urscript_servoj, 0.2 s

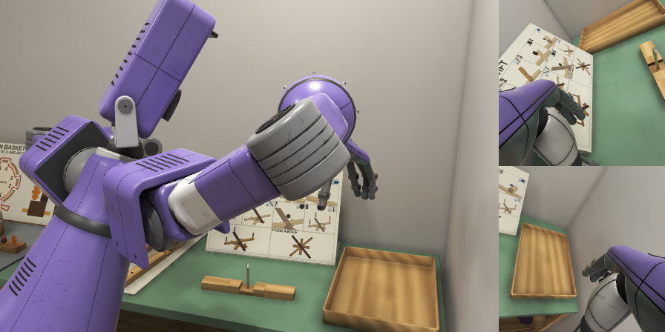R joints 30 118 18 130 100 -63 50, 404 -267 381, 0 0 -100, 100 0 0, 96, tips 15 -12 123, 21 106 124, 4 106 125, -13 107 122. L joints 59 89 -42 110 97 -47 -16, 450 362 169, 0 -1 -100, -85 53 0, 63, tips 15 -9 125, 21 -86 126, 4 -88 125, -12 -88 122. Torso joints 442. Base. Camera -340 -862 699, 62 74 -26, 76 -65 0
servoj([0.5300, 2.0653, 0.3227, 2.2729, 1.7368, -1.0945, 0.8745]) # right
rq_move(0) # right
set_thumb([0.015, -0.012, 0.123]) # right
set_index([0.021, 0.106, 0.124]) # right
set_middle([0.004, 0.106, 0.125]) # right
set_ring([-0.013, 0.107, 0.122]) # right
servoj([1.0359, 1.5599, -0.7358, 1.9186, 1.6893, -0.8215, -0.2761]) # left
rq_move(87) # left
set_thumb([0.015, -0.009, 0.125]) # left
set_index([0.021, -0.086, 0.126]) # left
set_middle([0.004, -0.088, 0.125]) # left
set_ring([-0.012, -0.088, 0.122]) # left
set_torso([0.442])
set_base([0.000, 0.000, 0.0000])

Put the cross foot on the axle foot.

servoj([0.5277, 2.0680, 0.3242, 2.2723, 1.7370, -1.0940, 0.8749]) # right
servoj([0.9885, 1.5345, -0.7574, 1.6316, 2.0189, -0.8994, -0.8653]) # left
rq_move(80) # left
set_thumb([0.015, -0.007, 0.125]) # left
set_index([0.021, -0.087, 0.126]) # left
